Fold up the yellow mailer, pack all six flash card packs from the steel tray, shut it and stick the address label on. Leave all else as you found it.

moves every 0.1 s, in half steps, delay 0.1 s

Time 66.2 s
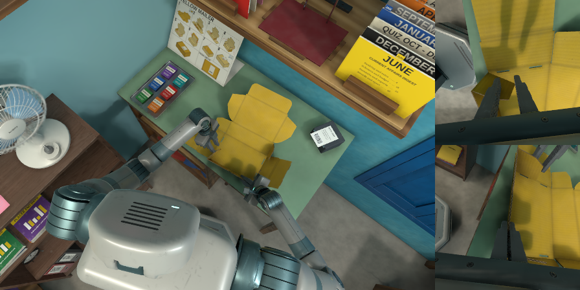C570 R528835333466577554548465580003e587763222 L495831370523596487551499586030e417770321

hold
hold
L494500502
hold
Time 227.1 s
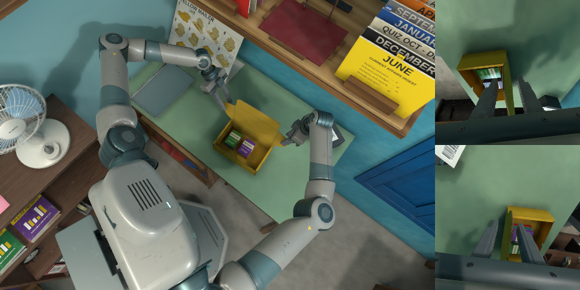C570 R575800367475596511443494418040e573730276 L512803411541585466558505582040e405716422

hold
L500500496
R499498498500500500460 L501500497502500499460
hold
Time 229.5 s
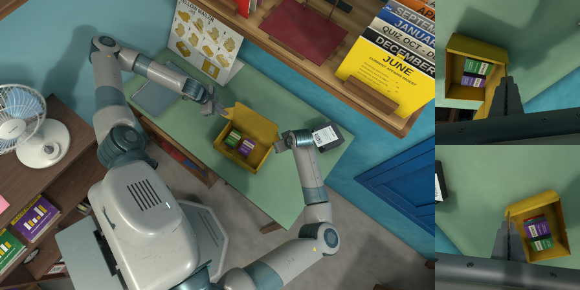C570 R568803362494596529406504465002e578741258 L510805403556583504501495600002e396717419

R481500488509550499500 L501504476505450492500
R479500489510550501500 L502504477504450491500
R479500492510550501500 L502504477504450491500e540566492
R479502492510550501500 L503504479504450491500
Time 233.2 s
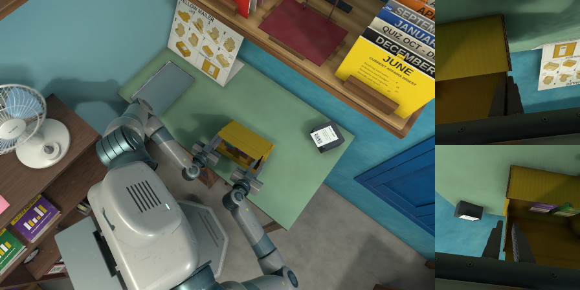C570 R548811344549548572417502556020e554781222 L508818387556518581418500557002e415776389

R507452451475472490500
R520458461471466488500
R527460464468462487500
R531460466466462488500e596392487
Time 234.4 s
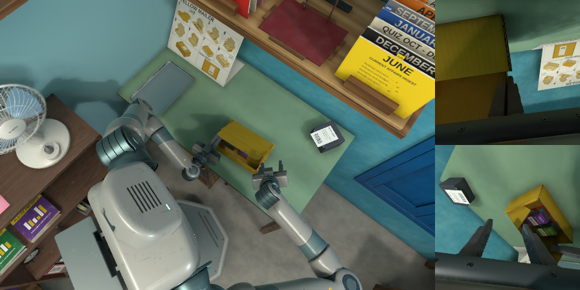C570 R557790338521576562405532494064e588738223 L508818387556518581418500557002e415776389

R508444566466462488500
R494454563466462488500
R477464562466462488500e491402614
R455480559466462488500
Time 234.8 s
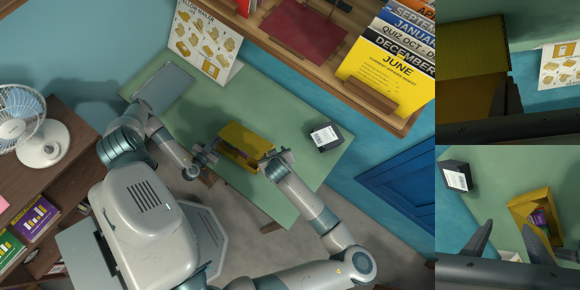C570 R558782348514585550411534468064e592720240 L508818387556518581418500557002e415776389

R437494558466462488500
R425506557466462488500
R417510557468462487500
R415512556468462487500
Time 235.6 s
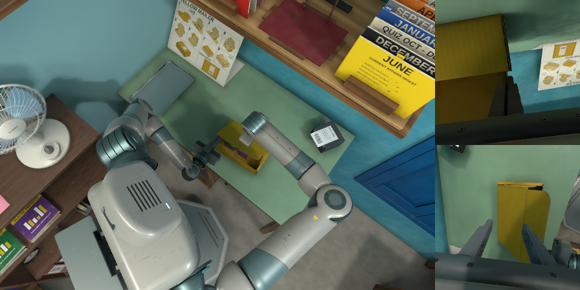C570 R536784366511597522437524426064e577705280 L508818387556518581418500557002e415776389

R455542493490488495500
R465550477e482526516
R471556469e490528506
R477560472500498500500
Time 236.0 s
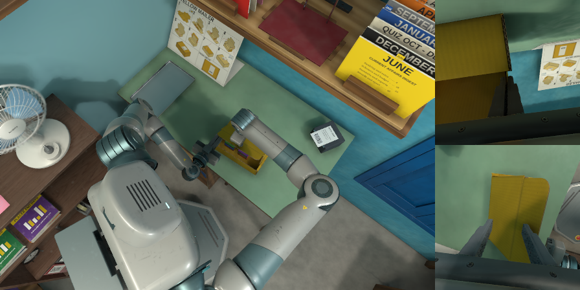C570 R529791366512598517443521420063e570707287 L508818387556518581418500557002e415776389

R484566479
R493568493
R501562502
R502538499
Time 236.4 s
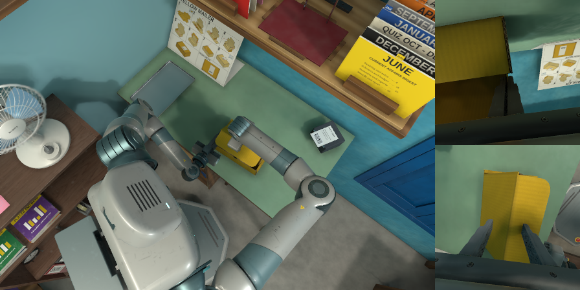C570 R527800364512598517444521420063e570712287 L508818386556517581418500557002e415776389

R498512494
R495490489
R494478487
R495480489
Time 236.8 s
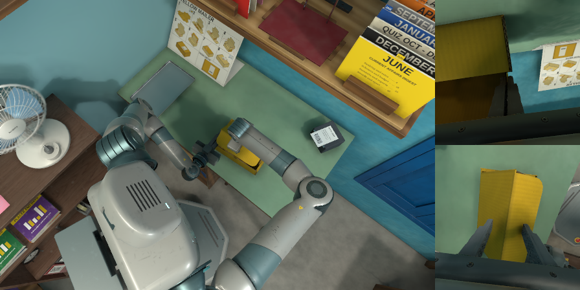C570 R527802363511598517444520420063e569714287 L508818387556519580418500557002e415776389

hold
hold
hold
hold
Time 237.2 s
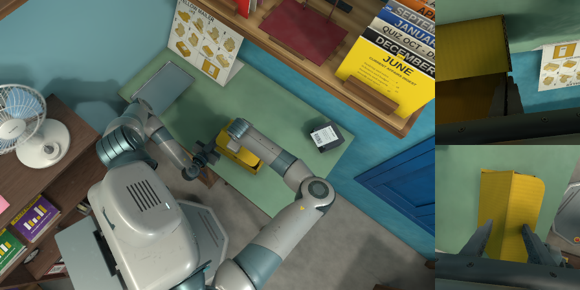C570 R526800363512598517444521420063e570713287 L508818387556519580418500557002e415775389

L497498495500500500518
L493496488
L473488458e472518470
L451482427e440532443
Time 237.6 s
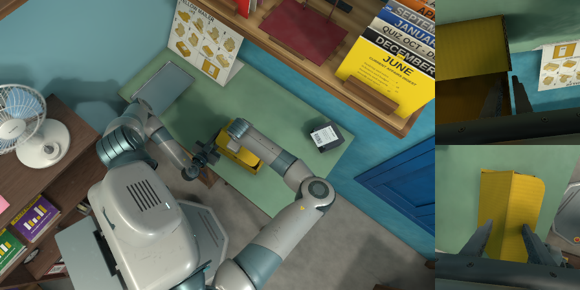C570 R526800363512598517444520420064e570713287 L507818386556519580418500557020e415776389

L438478416495502503500e414532431
L433478427489504505500e411514449
L442482456479508508500e421482491
L452486483471512511480e435452532
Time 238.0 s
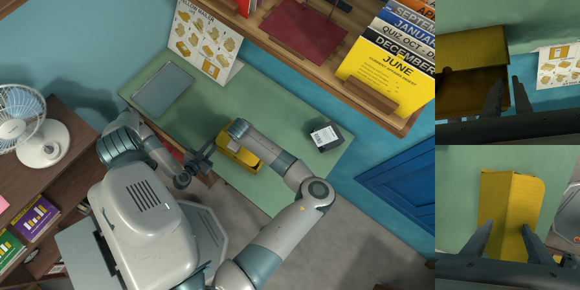C570 R526800362511598517444521420064e570713287 L498815375557524579419501558020e404780381

L463492505465516512500e446430560
L474496514461518513500e456416577
L489502521457518515500
L507506526457518515500
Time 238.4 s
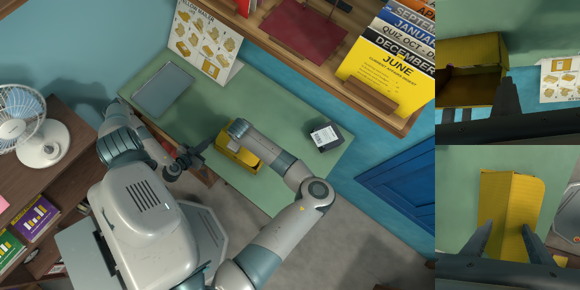C570 R526800362511598517444520420064e570713286 L493814375561541568424507564000e395771387

L521510529457518515500
L526514531457518515500
L529516531456518516500
L529516531456518516500
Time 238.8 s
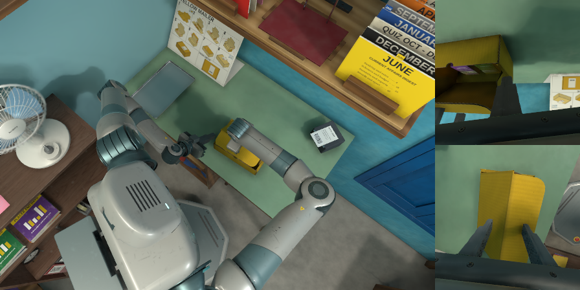C570 R526800362511598517444520420064e570713286 L496816380562560550429516569000e393757400

L532514532460516516500
L532514532464514513500
L535514530473510510500
L536516527480508506500
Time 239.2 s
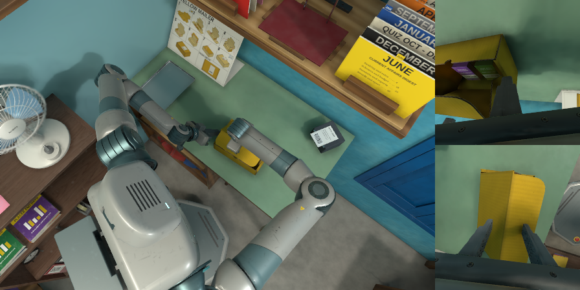C570 R526800362511598517444520420064e570713286 L501819385560574531433525570000e394743409

L530522521
L521526515
L511530507
L506528501
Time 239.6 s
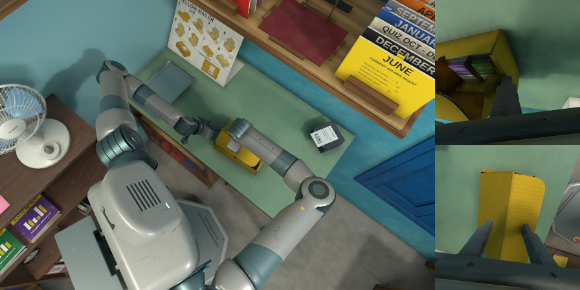C570 R526800362511598517444520420064e570713286 L505823389559577524435528570000e396740411

L500524500
L500524500
hold
hold
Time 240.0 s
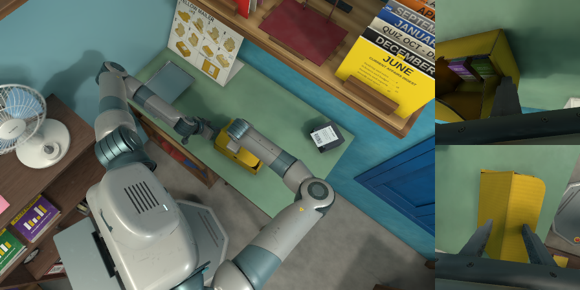C570 R526800362512598517444521420064e570713286 L506823389561576524435529571000e396741411

hold
R502512503488500507500
R504524507475500516503
R504534510467500523500
R505536511467500523503
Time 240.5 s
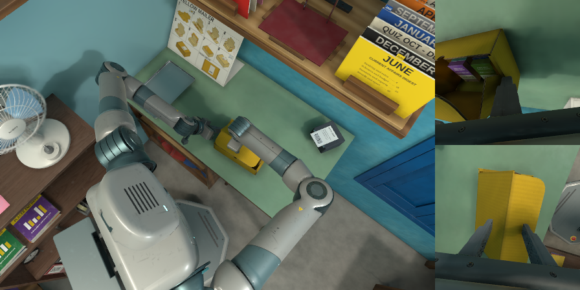C570 R526801362509599512443515419067e569714288 L506823389561576524436529571000e396741411

R502532511482500513500
R503528508501502502495
R503524508520502487500
R505522508534500479493
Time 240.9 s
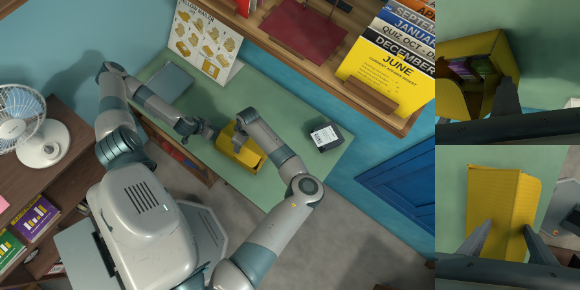C570 R527806363499600498443498418066e564718291 L506823389561576524436529571000e396741411

R505520508541500472500e519496481
R505518508544500472492
R503520505542500473500
R498524501537500477500
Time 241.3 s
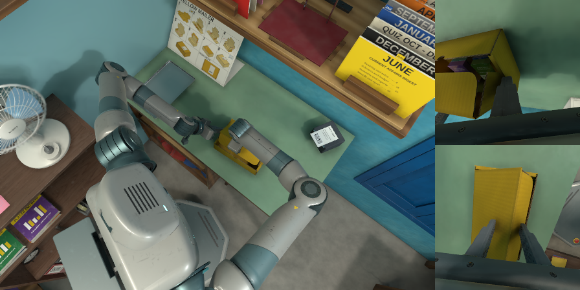C570 R527809364512598516444521420052e567719288 L506823389561576524436529571000e396741411

R496528498534500479500
R495530496530500481500
R496530493527500483500
R496526493524500485497
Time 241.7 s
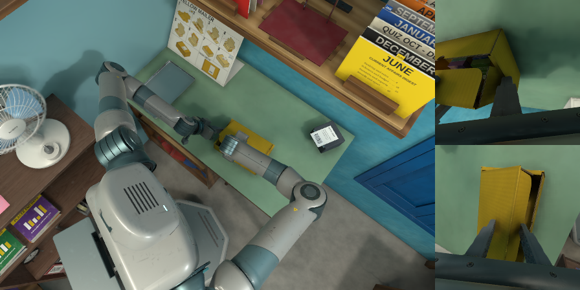C570 R527813364524591534448541426052e568723286 L506823389561576524436529571000e396741411

R496526493520500487496
R496524493517500489490
R496520493512500493500
R497512495507500496508
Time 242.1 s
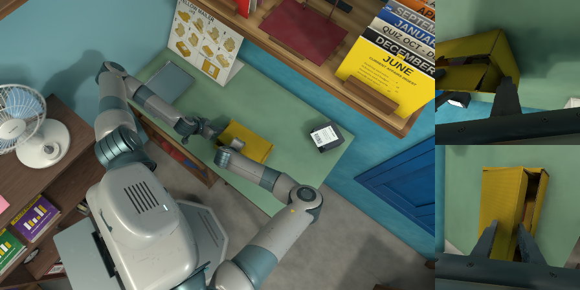C570 R526817363531584544451554431042e567729284 L506823389561576524436529571000e396741411

hold
R500500500
hold
hold
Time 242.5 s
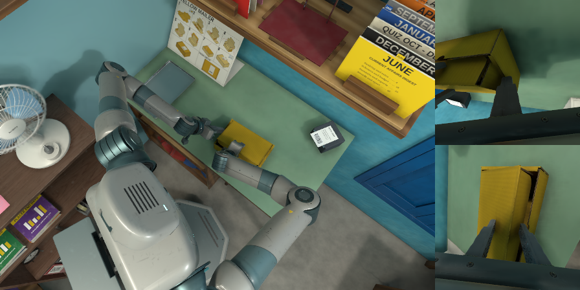C570 R526819362533582546452557433051e566731284 L506823389561576524436529571000e396741411

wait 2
R495504492492500505517e502488506
R488508484482500513519
R485516476472500520500
R486522478467500523500
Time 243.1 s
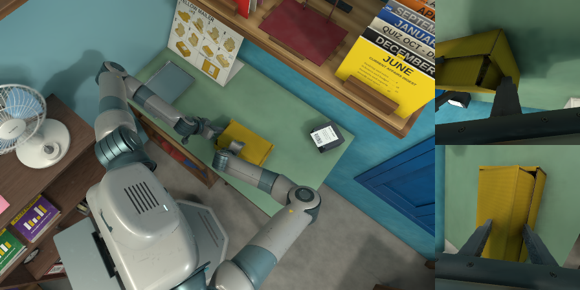C570 R525819361531585544451553431070e566730284 L506823389561576524436529571000e396741411

R489526479464500525500
R488530481462500526500
R491530486462500526500
R494528490464500525500
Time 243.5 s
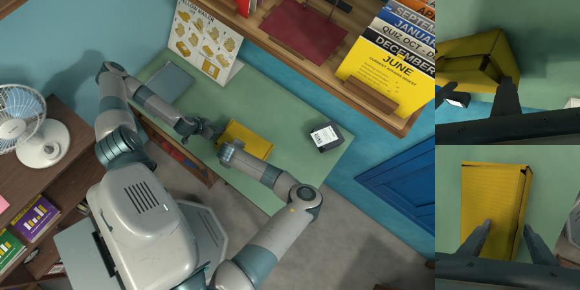C570 R523823358520594527446534423070e566728285 L506823389561576524436529571000e396741411

R495520496474500519500
R496512498
hold
hold
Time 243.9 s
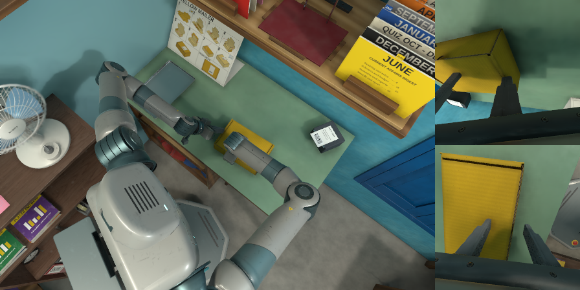C570 R522826357509599512443515419070e564728287 L506823389561576524436529571000e396741411

hold
hold
R507462500502500499500 L502488499500498507500e514490510
R518424503502502496460 L504454500498498508528
R543404508508506490460e532430494 L509432499496498512500
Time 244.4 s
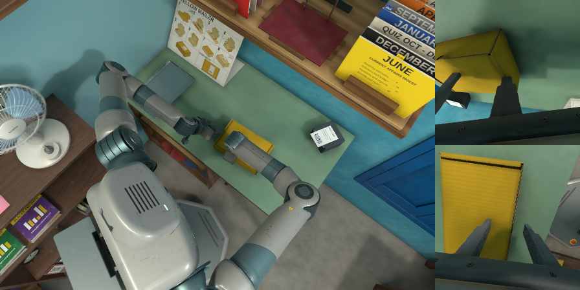C570 R522825357508599512443515419070e565728287 L506823389559577524435528570000e397741411

R566414508514510484464e533432489 L512422497493498516500
R595438511520514476500 L516440495490496525500
R621462516526516470500 L523462495487494532500
R639478521528518466500 L528480496483494537500
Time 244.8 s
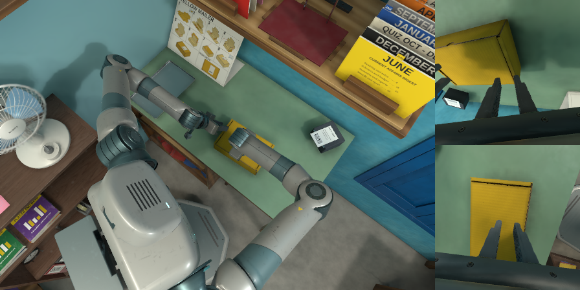C570 R533812359518597518440526424026e570718285 L508813390551583522431525568028e401736415

R647484523530520462500 L531490497480494539500
R650484524530520462500 L531494497479494542500
R647482523532520461500e517504478 L529494494479494542500
R648482521532520461500e513508480 L529492494479494542500
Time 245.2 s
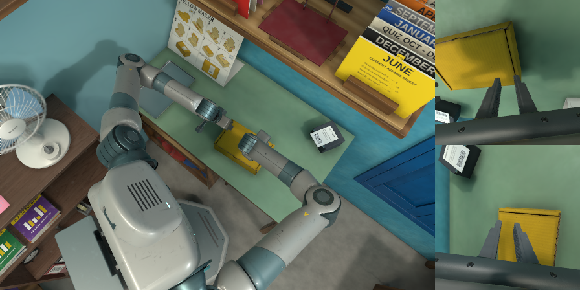C570 R556809363539587530440548436026e574716280 L513811390532594514424516563028e414737417

R647482519532520461500e510514482 L531490492481494541500
R644484518532522461500e503526486 L532490494481494541500
R641488518532522461500e498534489 L529490494482494539500
R629496518532520461500e490546495 L522490493486494530500
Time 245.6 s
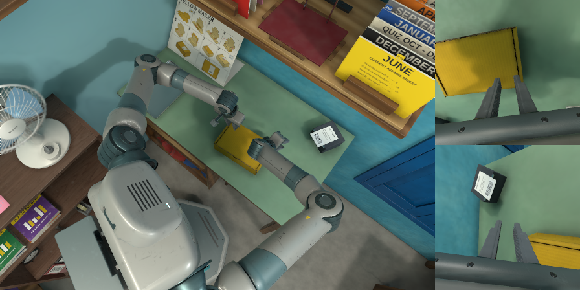C570 R579807366559571537446570452026e576717277 L518811389510599505420505559028e430739417

R614508516532520461500e475564506
R594526514532520461500e461580513
R574540512532520461500
R557558511532520461500 L499498498
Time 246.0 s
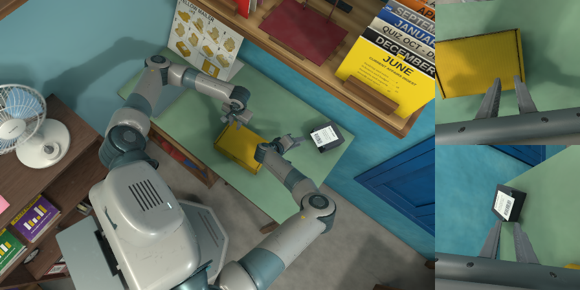C570 R598809369577551539458586471026e574725277 L520810389500600500418500558028e440740417

R540566510530518465500e405638522
R530560507524514471500e408622515
R525546506516510480500e424596507
R515528502
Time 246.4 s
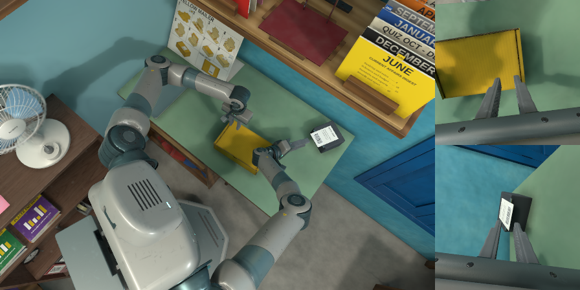C570 R605819371588530537473595487026e562744280 L520810389500600500418500558028e440740417

R509514499504502495500
hold
hold
hold
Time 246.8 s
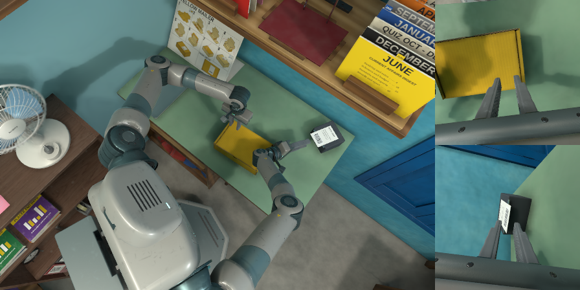C570 R607821371589527537475596490026e557750280 L520810389500600500418500558028e440740417

hold
R516504507
R532510513
R545512519
R548512520
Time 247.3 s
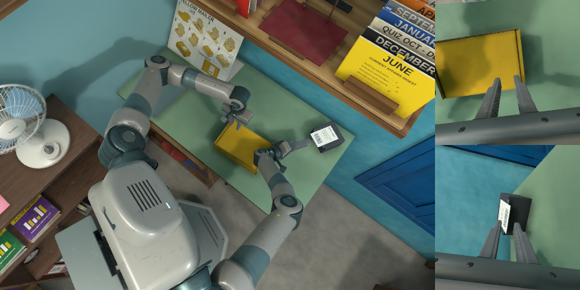C570 R609822373589527537475596490026e556751281 L520810389500600500418500558028e440740417

R544508517
R540506515
R539506513
R536506513500500500492
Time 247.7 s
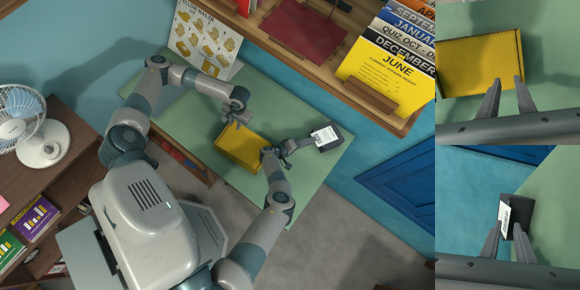C570 R617824376589526537476597490026e550753284 L520810389500600500418500558028e440740417

R525502506
R511494503500500500485
R503486498
R501484497500500500491
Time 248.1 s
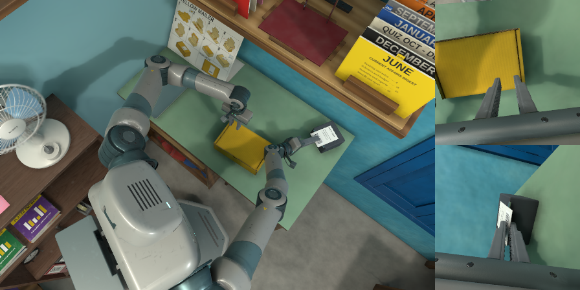C570 R621825378589526537476597490009e545755287 L520810389500600500418500558028e440740417

R500482496
R500488496
R500484496
R500484496
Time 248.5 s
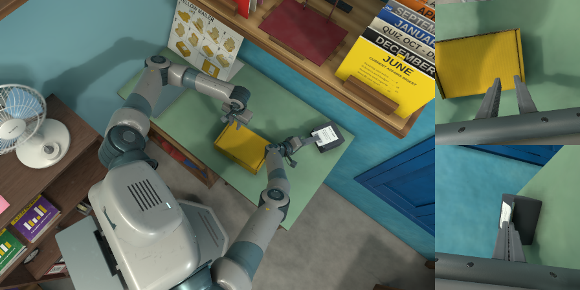C570 R622823378589526537476597490000e547753287 L520810389500600500418500558028e440740417

hold
hold
R500494496
hold
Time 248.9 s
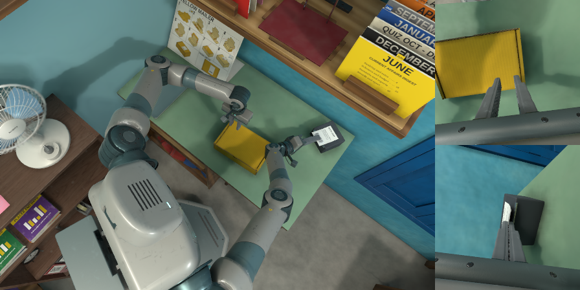C570 R622821378589526537476597490000e549752286 L520810389500600500418500558028e440740417

hold
R500476496e514496491
R501456497e533482484
R497438495500498500500e553466479
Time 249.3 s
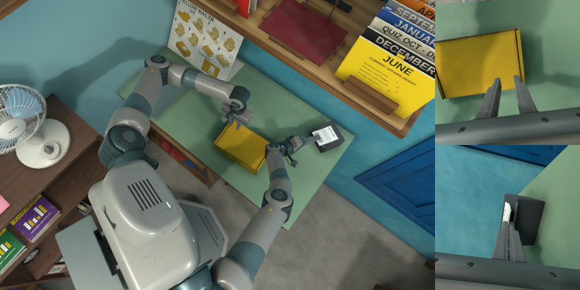C570 R622821378589526537476597490000e550752286 L520810389500600500418500558028e440740417

R487428494
R466432491502494499500
R440442488500490500500
R411458483500484500500
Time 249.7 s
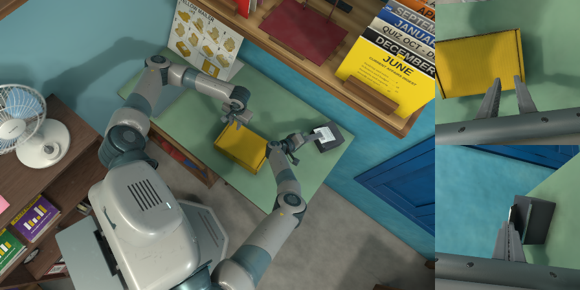C570 R620811378589526538476597490000e559746281 L520810389500600500418500558028e440740417

R387472479500480500500e541484464
R368482474502476499500e532492468
R358490474502474499500e522498474
R353492472502472499500e513502480
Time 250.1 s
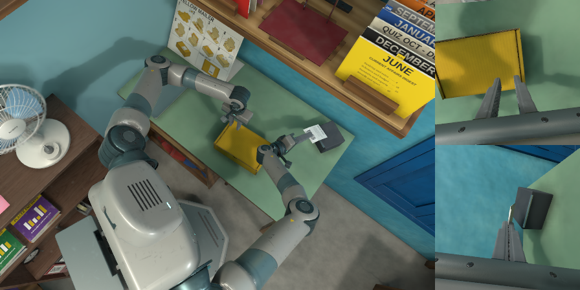C570 R605806375585526546477596487000e567742275 L520810389500600500418500558028e440740417

R351494473500472500500e508506486
R351494473500472500500e501510490
R349494474500472500500e495512496
R348494473502472499500e489514502
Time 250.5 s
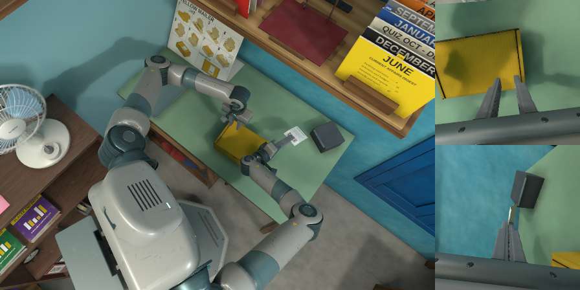C570 R582805372577526558479596484000e569743272 L520810389500600500418500558028e440740417

R348494473502472499500e484516508
R348496473502472499500e480518513
R350496472500474500500e477522512
R359498475500474500500e473542498
